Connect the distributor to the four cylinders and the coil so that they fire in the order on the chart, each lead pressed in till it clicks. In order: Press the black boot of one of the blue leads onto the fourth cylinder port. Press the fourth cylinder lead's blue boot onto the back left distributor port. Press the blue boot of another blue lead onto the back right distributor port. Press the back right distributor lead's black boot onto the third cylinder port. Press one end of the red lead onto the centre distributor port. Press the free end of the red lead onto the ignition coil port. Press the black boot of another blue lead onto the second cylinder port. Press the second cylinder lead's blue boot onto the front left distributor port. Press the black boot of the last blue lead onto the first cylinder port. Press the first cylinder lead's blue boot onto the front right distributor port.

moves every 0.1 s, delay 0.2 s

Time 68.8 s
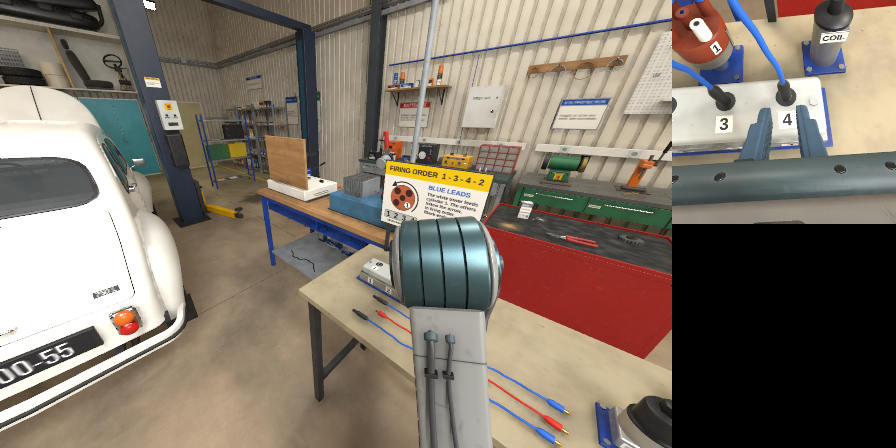C525 R587630396548571551572501431023e527538302

R470505491498518525500
R468508495498519528500
R467509497498519529500
R467508498499520529500
R468509499499520529500
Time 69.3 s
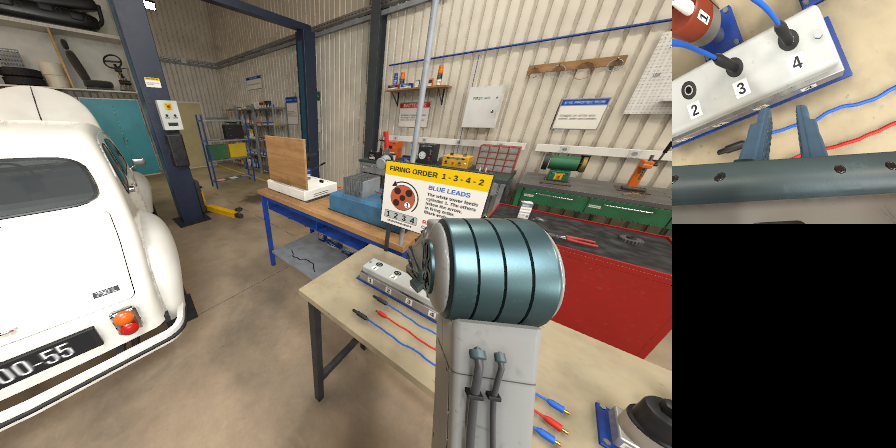C525 R574631392532586540549521416023e534535295

R468509500498520529500
R468509502498520529505
R469510504499520529500
R470511506499520529505
R474513509499519529500
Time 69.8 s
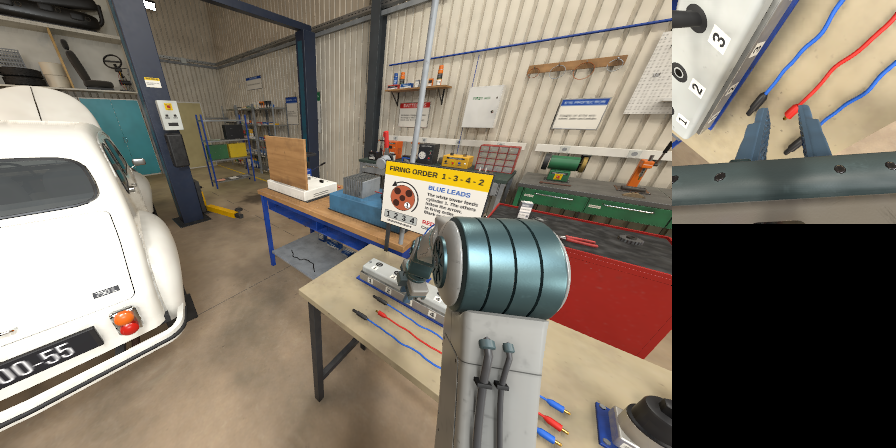C525 R555636392494594533496533406028e538536298

R477516512499519529504
R482519512499520529500
R487521510498520528503
R493520506499517525500
R497518504499514520500
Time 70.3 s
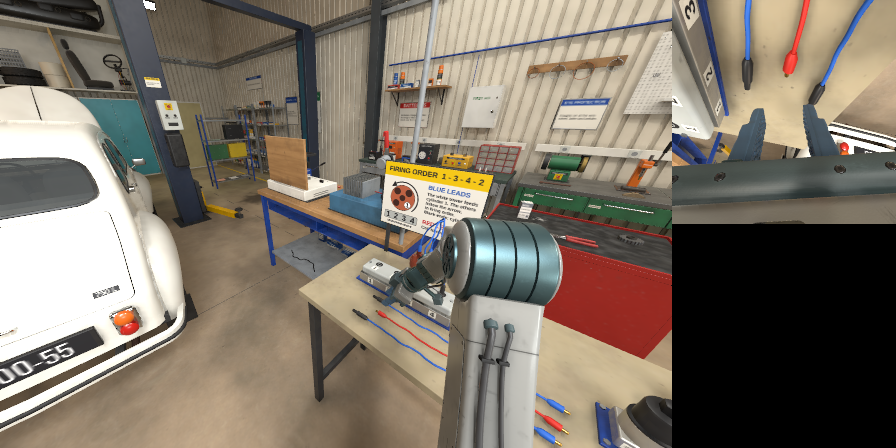C525 R543644397460582540449516415040e546540306

R499517501500509513500
R499516500500504506500
R500510500500501502500
hold
hold
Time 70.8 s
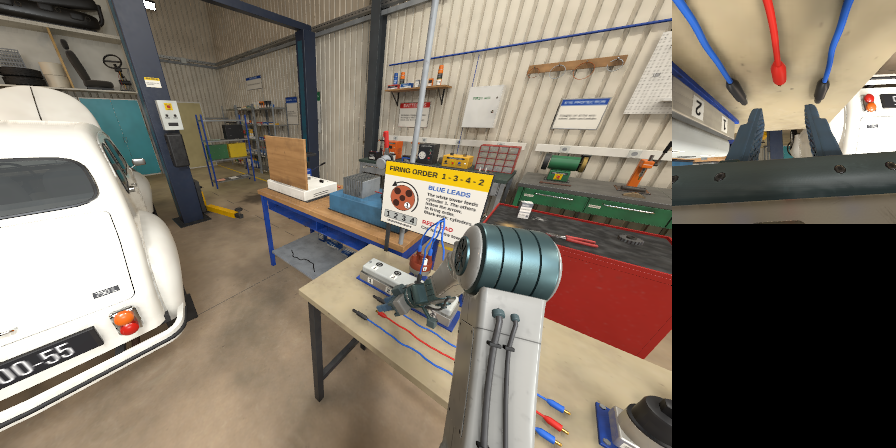C525 R541653398448571547433500426040e554546313

hold
R500504501500501500496
R500509501500502500487
R501514501499502499500
R502517501499502499495
R501517501499501499500
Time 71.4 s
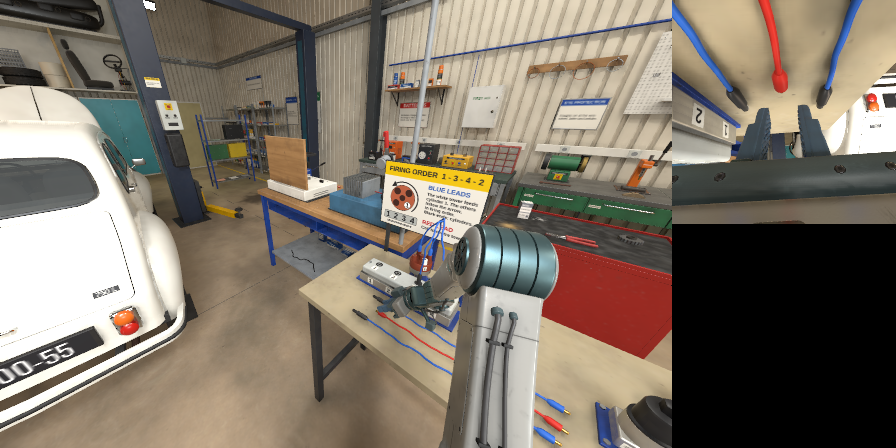C525 R541656399449571548432500427027e555547314

R501515500
R500511500
R500507500
hold
R500501500500501500478
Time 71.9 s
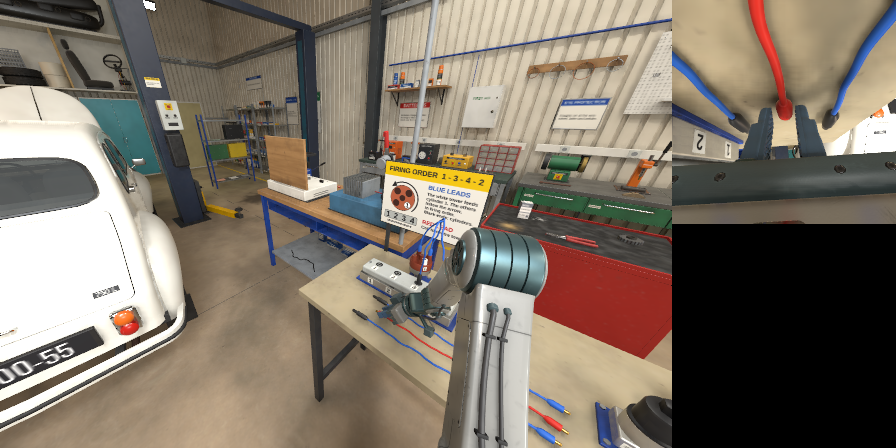C525 R541663399450572548431500428022e557551318

hold
R500500500500500500500
hold
hold
hold
R500490500
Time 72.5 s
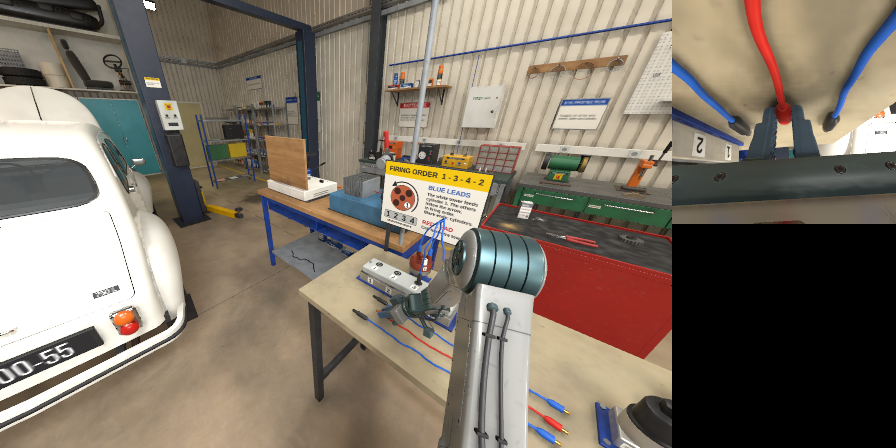C525 R541664399450572548431500428014e557551319

R500479500500499499500
R500471500500496494500
R501469501499492487500
R502466502498487478500
R503464504497483472500
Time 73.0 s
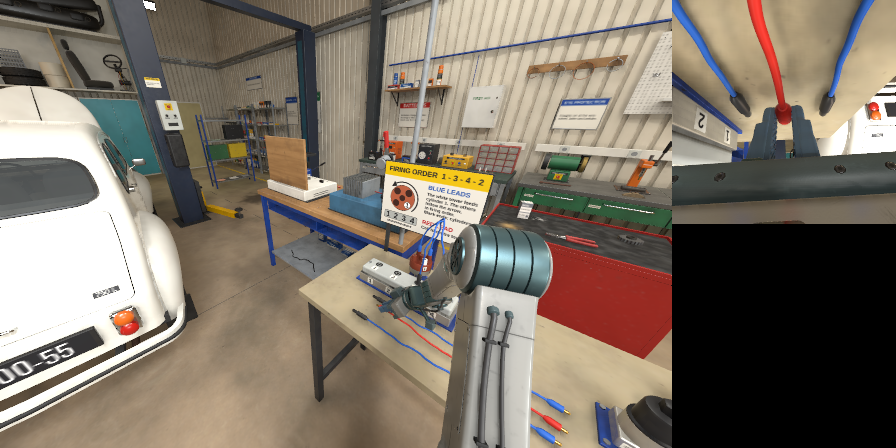C525 R541656399451574547432502426014e554547315

R504464507497481469500
R506465511497481468500
R506466517497481468500
R506467522497481468500
R507472528497481468500
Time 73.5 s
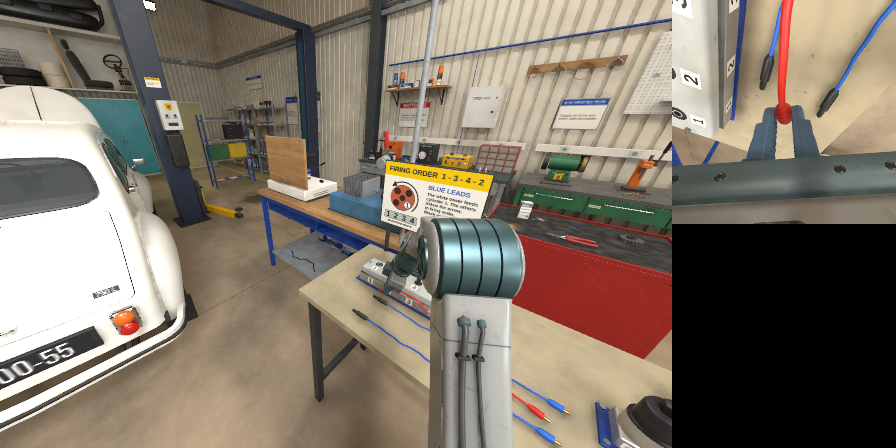C525 R543638402480592533463524410014e538541308

R509475531497481468500
R516480533497481468500
R523484534497480468500
R530488532497480468500
R533491531498481469500
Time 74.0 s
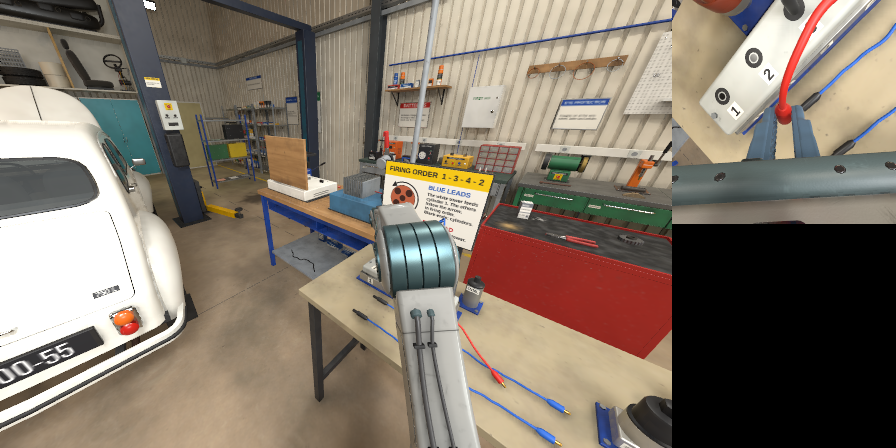C525 R550622418528592528516524404014e526546315

R537493529498482471500
R541496530498484474500
R550500533499490484500
R556504536500496493500
R553509532
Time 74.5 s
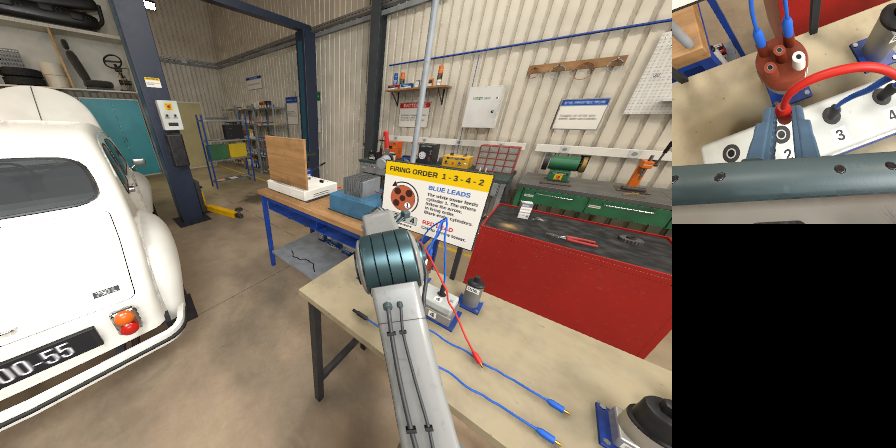C525 R566618432558573537550504414014e520554325

R542512526
R528513518
R519514512
R509510505
hold
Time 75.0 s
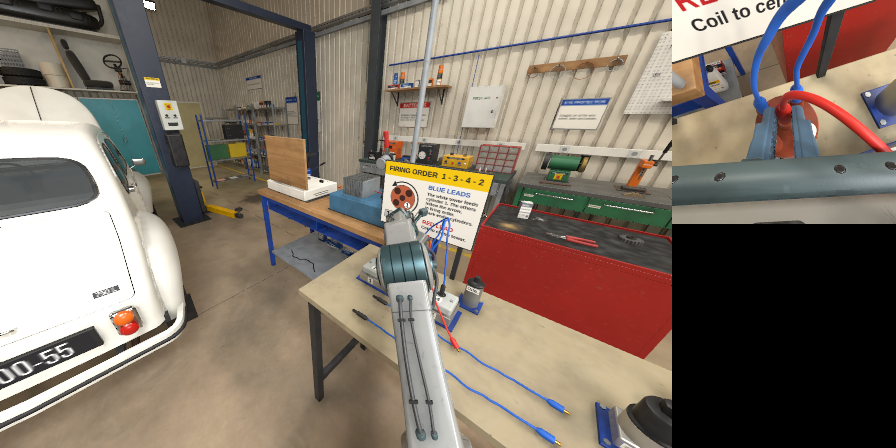C525 R590623447561569539553500416014e532568339

hold
R500500500
hold
R500501500
R499503501499499501500
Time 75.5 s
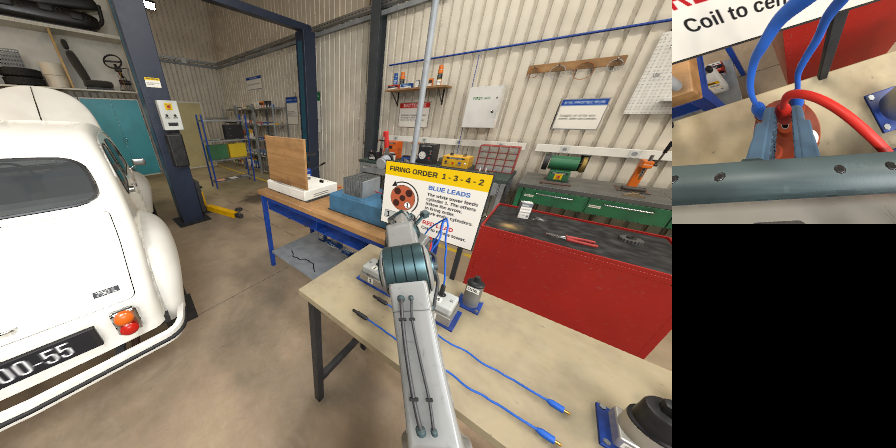C525 R591624448561569539554501416014e533570341

R499505501
R500506500499500500500
R500506500
R500508500
R500508500
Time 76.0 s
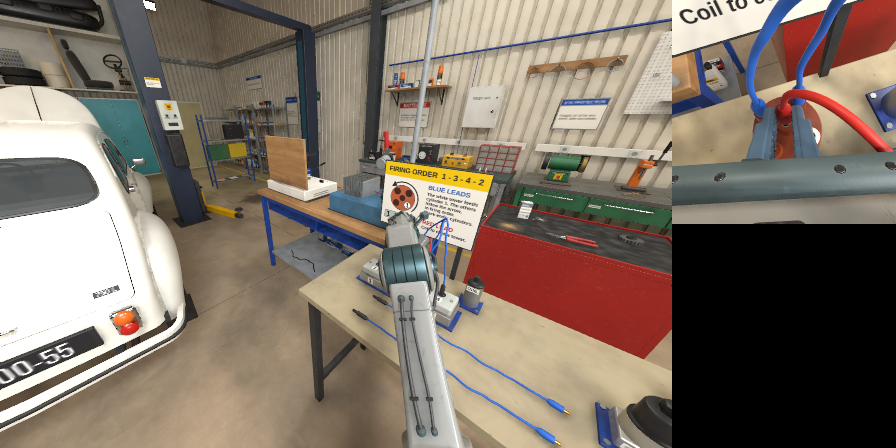C525 R591626448560570539554500416014e534571341

hold
hold
hold
hold
R500506501
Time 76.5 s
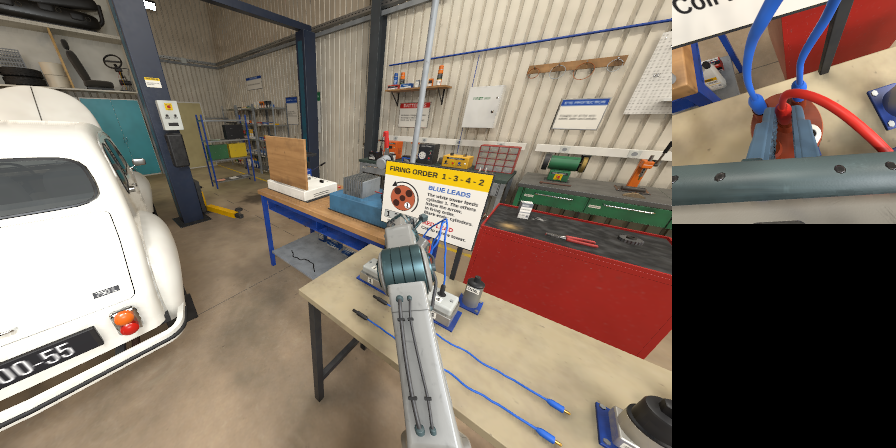C525 R591628448561570538554500416014e533571342

R500510500
R500515500
R501518501
R501518501
R501515501
R501510501
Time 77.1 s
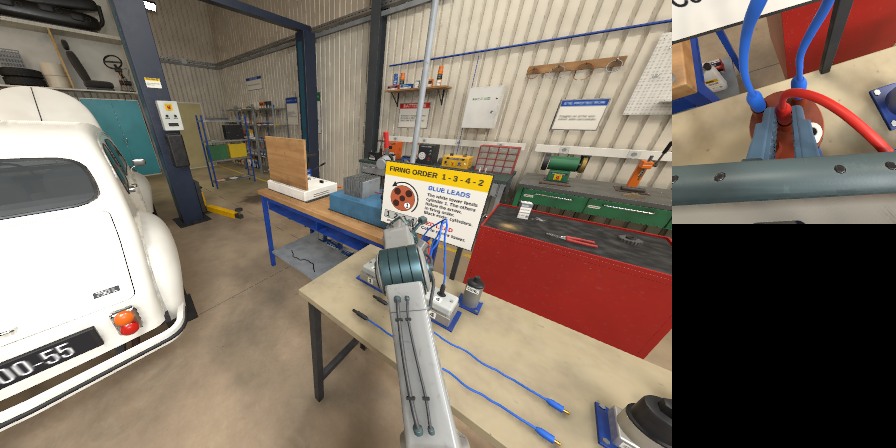C525 R591630449561568540554500416014e532572343

R501505501
R501501501
R501499501
R501498501
hold
